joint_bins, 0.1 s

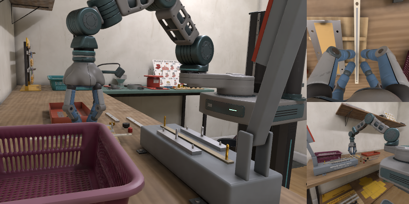R joints 35 -46 43 79 0 58 -19, 655 -13 67, 0 0 -100, 88 48 0, 25, tips 0 -22 158, 23 0 158, 0 22 157, -22 0 157. Torso joints 532. Camera 871 664 230, -54 -83 -15, -84 54 3

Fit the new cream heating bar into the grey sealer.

128 129 130 128 128 126 127 40 128 128 128 128 128 128 128 128 128 128 128 128 128
